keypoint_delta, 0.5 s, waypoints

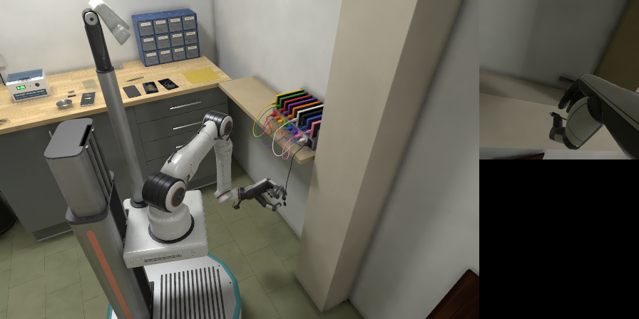R 204 1108 1080, 82 17 -55, 58 -32 75, 8, tips 24 46 154, 25 88 156, 9 62 105, -14 57 94, -30 55 84. Base. Camera 1728, -1 61 79, 100 1 0

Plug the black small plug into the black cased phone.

R508499492503498503498501496t500499500i500500500m500500500r500500499l500500500
